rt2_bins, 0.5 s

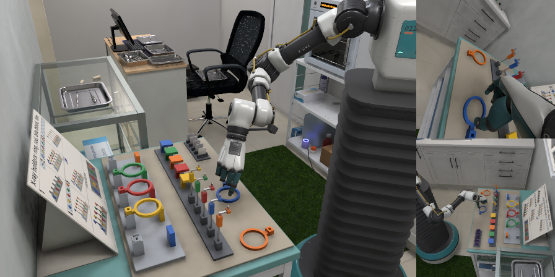R 416 -465 58, -1 -17 -99, 98 17 -4, 38, tips 15 9 124, 15 82 125, 6 43 74, -10 41 66, -21 40 59. Base. Camera 1258 -266 686, -84 -27 -48, -30 95 -1

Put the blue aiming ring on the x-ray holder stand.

0 118 123 140 95 129 66 198 128 133 128 128 119 127 128 128 128 128 128 128 128 128 128 128 128 128
